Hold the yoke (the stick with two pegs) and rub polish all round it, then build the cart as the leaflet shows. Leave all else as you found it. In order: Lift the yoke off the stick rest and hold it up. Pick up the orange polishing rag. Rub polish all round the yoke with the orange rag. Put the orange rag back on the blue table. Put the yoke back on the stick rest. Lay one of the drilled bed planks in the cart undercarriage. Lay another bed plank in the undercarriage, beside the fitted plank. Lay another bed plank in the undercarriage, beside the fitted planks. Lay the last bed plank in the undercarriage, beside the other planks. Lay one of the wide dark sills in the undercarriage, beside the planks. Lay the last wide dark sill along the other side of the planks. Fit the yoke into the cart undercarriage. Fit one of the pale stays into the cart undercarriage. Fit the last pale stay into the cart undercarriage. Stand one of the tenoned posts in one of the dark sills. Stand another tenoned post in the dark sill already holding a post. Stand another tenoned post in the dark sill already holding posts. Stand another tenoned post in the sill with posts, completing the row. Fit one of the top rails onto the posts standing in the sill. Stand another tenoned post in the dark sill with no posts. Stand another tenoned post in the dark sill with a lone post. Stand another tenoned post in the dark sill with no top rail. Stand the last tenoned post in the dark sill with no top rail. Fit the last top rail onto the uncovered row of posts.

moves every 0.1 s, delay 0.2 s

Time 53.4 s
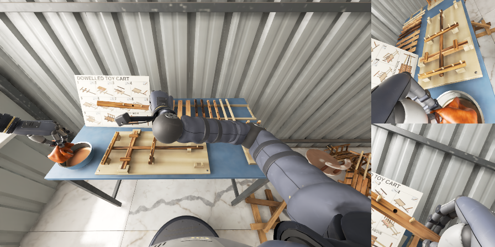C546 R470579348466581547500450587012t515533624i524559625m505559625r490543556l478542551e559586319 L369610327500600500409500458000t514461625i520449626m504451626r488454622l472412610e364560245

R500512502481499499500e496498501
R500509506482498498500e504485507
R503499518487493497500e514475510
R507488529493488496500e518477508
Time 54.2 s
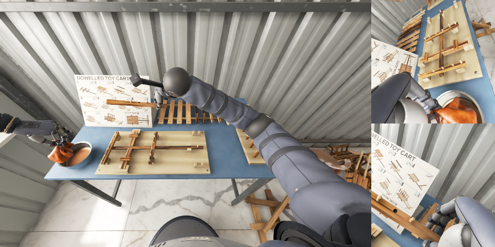C546 R477578362470595509471483594012t515533624i524559625m505559625r490543556l478542551e568576322 L369610327500600500409500458000t514461625i520449626m504451626r488454622l472412610e364560245

R537499518503482497500
R535504513503483497500
R522503507502489498500
hold
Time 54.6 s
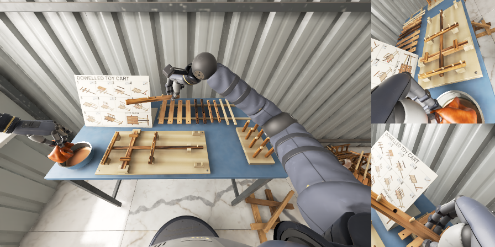C546 R490578369473596506449481584012t515533624i524559625m505559625r490543556l478542551e582575319 L369610327500600500409500458000t514461625i520449626m504451626r488454622l472412610e364560245

R500500500
hold
hold
hold
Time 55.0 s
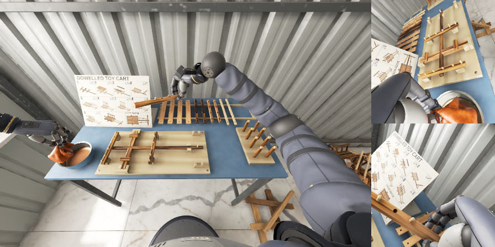C546 R493578370473596505446481582012t515533624i524559625m505559625r490543556l478542551e584575318 L369610327500600500409500458000t514461625i520449626m504451626r488454622l472412610e364560245

hold
R500501500
hold
hold
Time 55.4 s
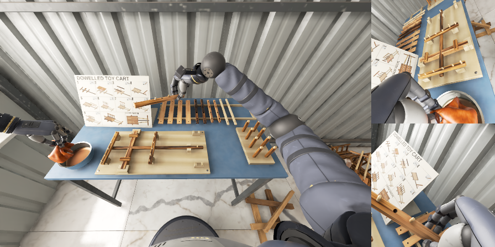C546 R492579370473596505446481582012t515533624i524559625m505559625r490543556l478542551e584575318 L369610327500600500409500458000t514461625i520449626m504451626r488454622l472412610e364560245

hold
R516505502502492499500
R531510504503484497500
R537514503503482496500
